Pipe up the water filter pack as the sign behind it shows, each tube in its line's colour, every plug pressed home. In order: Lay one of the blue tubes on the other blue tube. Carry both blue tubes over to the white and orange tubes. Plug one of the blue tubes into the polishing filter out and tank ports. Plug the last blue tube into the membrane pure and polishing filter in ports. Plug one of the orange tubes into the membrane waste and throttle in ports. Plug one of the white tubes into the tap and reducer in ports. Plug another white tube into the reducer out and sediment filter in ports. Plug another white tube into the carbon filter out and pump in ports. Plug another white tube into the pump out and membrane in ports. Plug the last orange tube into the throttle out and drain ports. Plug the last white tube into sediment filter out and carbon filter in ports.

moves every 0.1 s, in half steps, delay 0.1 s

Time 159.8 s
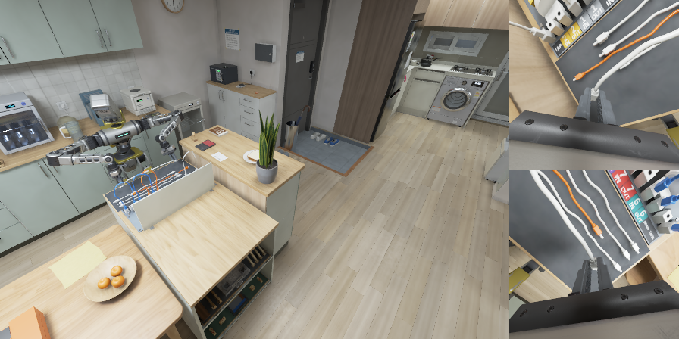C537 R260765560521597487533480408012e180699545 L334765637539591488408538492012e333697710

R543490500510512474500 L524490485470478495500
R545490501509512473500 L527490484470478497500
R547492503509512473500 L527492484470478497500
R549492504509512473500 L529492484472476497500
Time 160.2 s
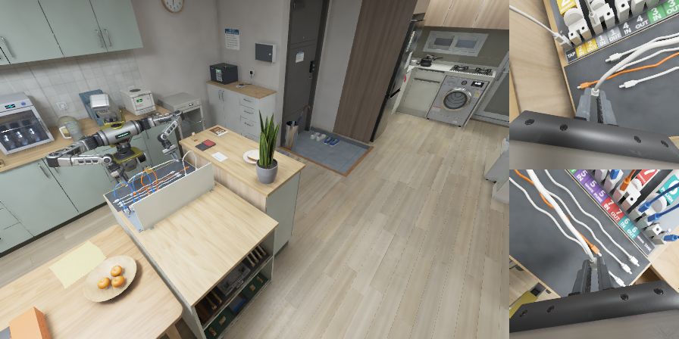C537 R269763560538592491520482404012e180701545 L339763633544586475412536468012e333700715

R550492506509512473500 L527492484472476497500
R554494507510512474500e515508497 L529492482470478495500
R555494509510512474500e521506499 L527494484470478495500
R557494512509512473500 L527494484470478497500
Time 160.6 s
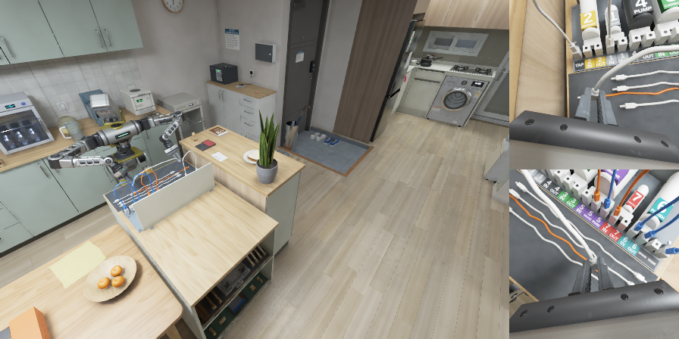C537 R280761561555583493508486401012e183703545 L345761629552578466421529446012e333703717

R558496514509512473500 L529496484470478497500e500512500
R561494519509512473500 L529494484470478497500
R563496521508512475500 L527496484470478497500
R566498524509512473500 L526498486470476495500
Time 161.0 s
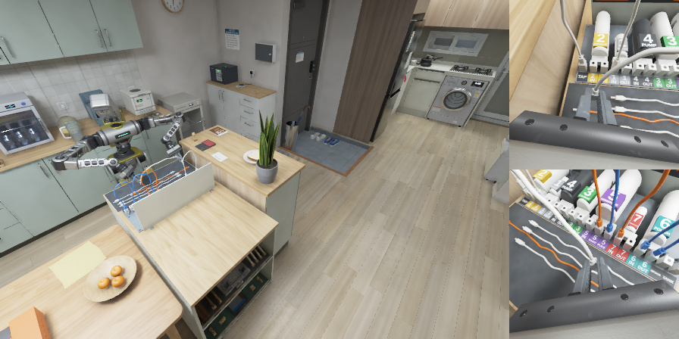C537 R293761564569572492497492400012e190708544 L351760626560569458432516429012e333706717

R571498530510512474500 L526498486472478495500
R576498535510512476500 L526498486472480497500
R582498543506510483500e576532516 L526500486480484497500
R586502552e592520526 L524502485490492498500e503504486
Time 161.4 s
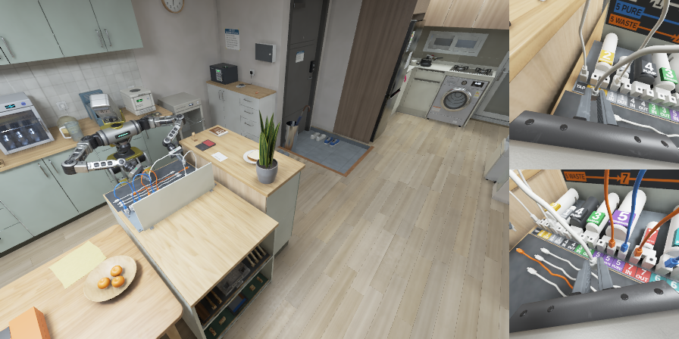C537 R310760571580559490487500401012e204717546 L357760623568558456445501417012e334710715

R586502560499500498500e598514536 L522504487
R584504561e591510541 L519504490
R584506561e589510548 L516508492
R584508561e587508556 L517506490
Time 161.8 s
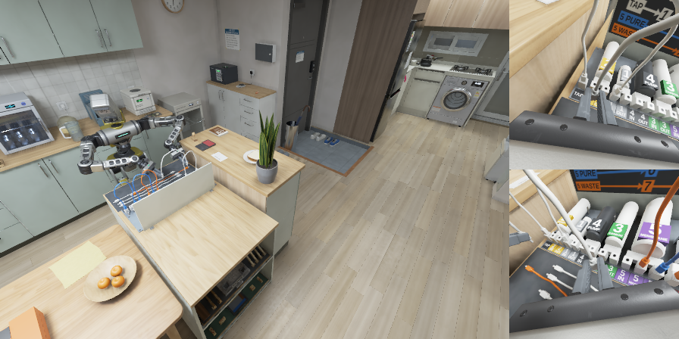C537 R329761584581557489486500401012e225719555 L362761620570557456446500416012e334710713

R584510560e583508563 L522508487
R588512554e578510570 L525514483
R584518528e566512567 L535520474
R573528489e543514552 L549528460
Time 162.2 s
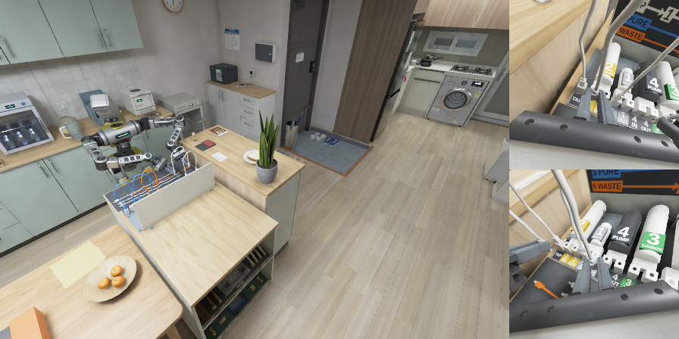C537 R348763596581557489486500401012e242721570 L367763617569557456446500416012e334711709

R551526469e523510532 L542524461
R524512479 L519512480
L503500497
hold
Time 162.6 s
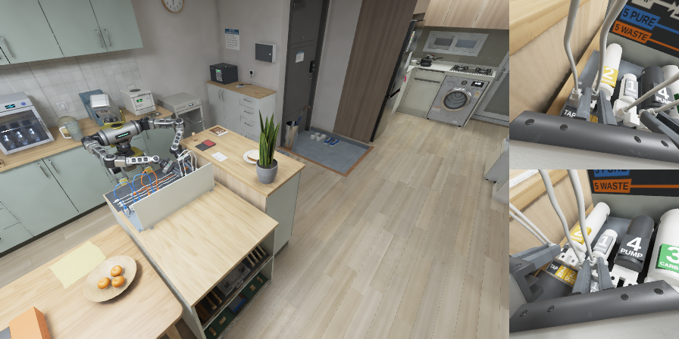C537 R357767592581557489487500401012e245722574 L374767611569557456446500416012e335713703

hold
hold
hold
hold
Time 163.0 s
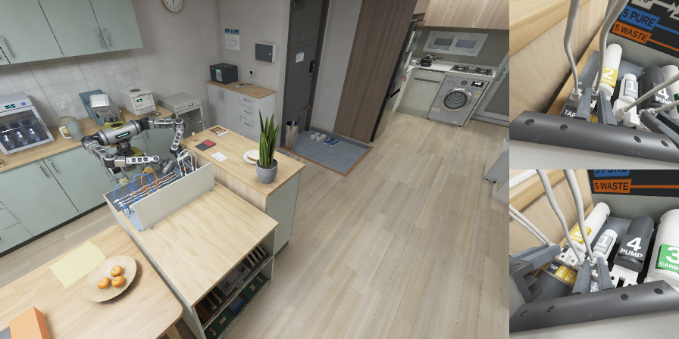C537 R356767592581557489486500401012e245722574 L374767611569557456446500416012e335713703

R500508500 L500508500501500502500
R500516500 L500516500
R500518500 L500518498
R500516500 L500516500
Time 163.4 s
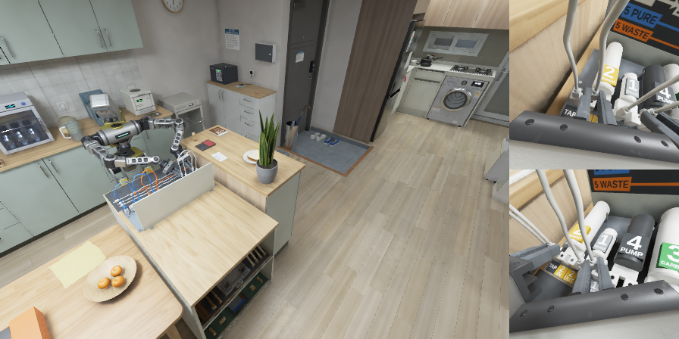C537 R356770592581557489486500401012e245724575 L374769611569558456446500416012e335714703

R500516500 L500516500
R500520500 L500520500
R500534500501500502500 L500532500503502503500
R500544498502502507500 L500544500504502507500
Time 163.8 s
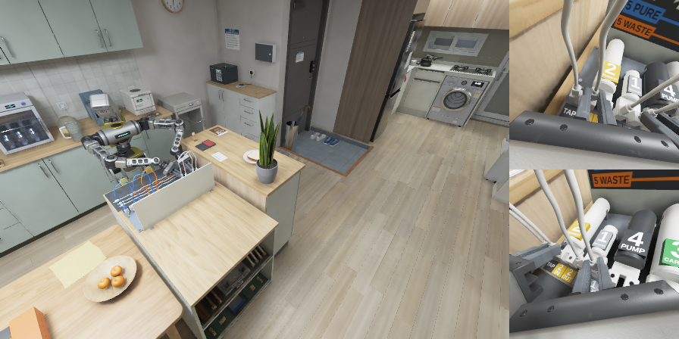C537 R356772592582556489487500401012e245726575 L374772611569557456446500416012e335716702

R502550499503502511500 L502550500506500510500
R502558499503500513500 L502556500508500510500
R502560499 L502556500
R500560498503500511500
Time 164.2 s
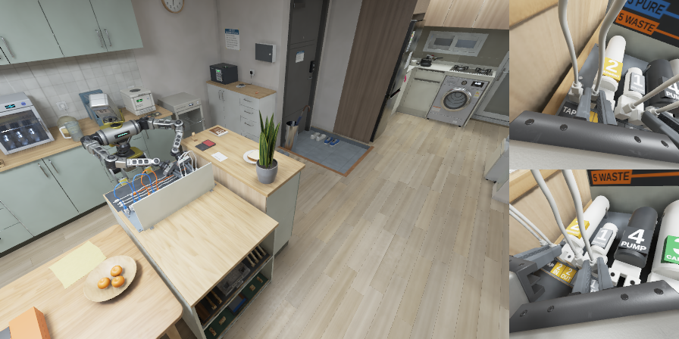C537 R356773592582557489486501401012e246727577 L374774611569557456446501416012e334717701

hold
hold
L502552500507500512500
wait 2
R502556499503500513500 L502554500
R502558499 L502558500
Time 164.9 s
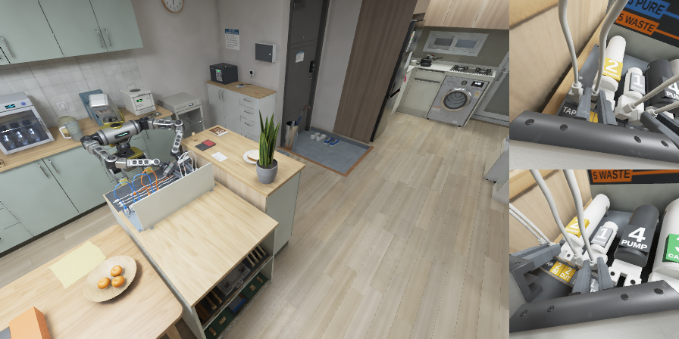C537 R356774592582557489487501401012e246727577 L374774611569557456446500416012e334717701

hold
R502556499 L502556500
R502540499502502511500 L500540500506502510500e500500492
R500522498501502506500 L500522500504502507500e501490496
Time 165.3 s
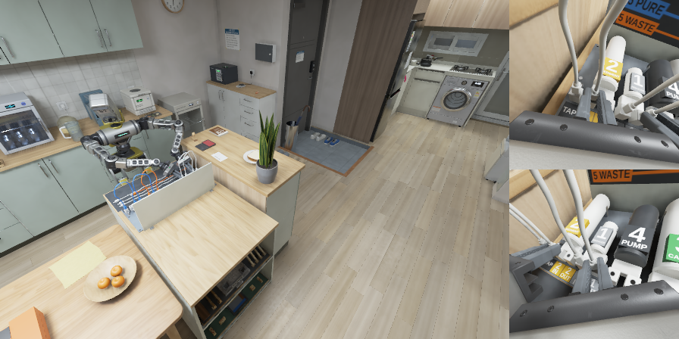C537 R356774592582557489487501401012e245727576 L374774611569557456446500416012e335717701

R500508498499500504500 L500506500503502505500
R500494498500500502500 L500494500501502502500
R500492498 L500492500
L500490500498500500500
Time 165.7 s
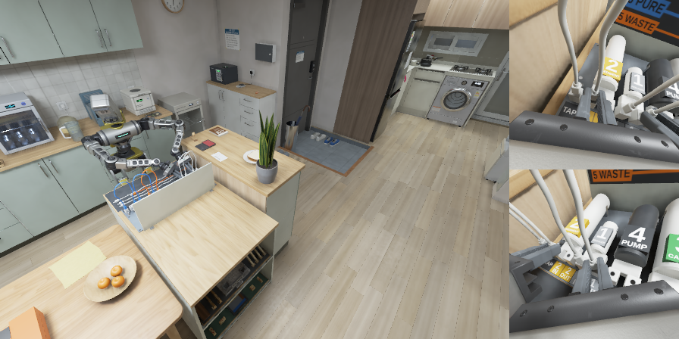C537 R356774592581558490487501401012e245727575 L374774611568558456445500416012e335715702

hold
hold
R500492500499502498510 L500490500499500498510
R500492500499502498508 L500490500499500498508
hold
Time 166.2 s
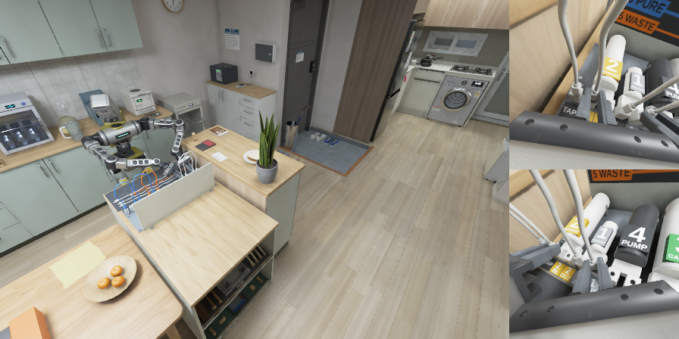C537 R357773592581557489486501401022e245726575 L374772610569557455445500416022e335715702

hold
R496502501 L497506503
R481486504499498504500 L483488512504502501500
R466472506496496507500 L468474521508506502500
